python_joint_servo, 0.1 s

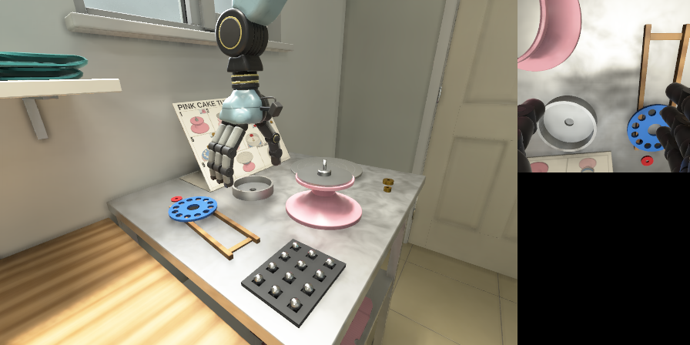R joints -5 46 9 96 -10 39 -70, 751 139 127, 0 0 -100, 1 100 0, 143, tips 0 -84 176, 30 81 178, 0 82 178, -30 81 178. Torso joints 634. Base. Camera 311 463 315, 73 -58 -35, -63 -77 -4
arm.servo_j([-0.088, 0.807, 0.153, 1.678, -0.174, 0.674, -1.229])
arm.gripper.move(0.143)
arm.move_thumb(0.000, -0.084, 0.176)
arm.move_index(0.030, 0.081, 0.178)
arm.move_middle(0.000, 0.082, 0.178)
arm.move_ring(-0.030, 0.081, 0.178)
torso.move(0.634)
base.move(0.000, 0.000, 0.000)

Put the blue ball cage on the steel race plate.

arm.servo_j([-0.135, 0.883, 0.151, 1.559, -0.175, 0.709, -1.195])
arm.gripper.move(0.142)
